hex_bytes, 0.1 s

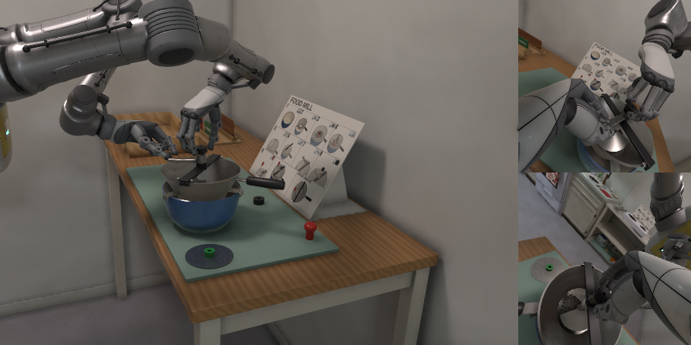R -129 342 1127, -1 100 1, -75 0 -66, 38, tips 14 23 134, 26 78 135, 6 77 135, -11 43 71. L -213 362 1136, 77 50 -39, -45 0 -89, 7, tips 16 -34 134, 17 -67 135, 7 -47 80, -11 -43 71. Base. Camera 560, 1 34 94, 100 -4 0

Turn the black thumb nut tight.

80080080080A819582A0C800800800800800800800800800800800800800800800800800800EDF800800800800800800800800800800800800800800800
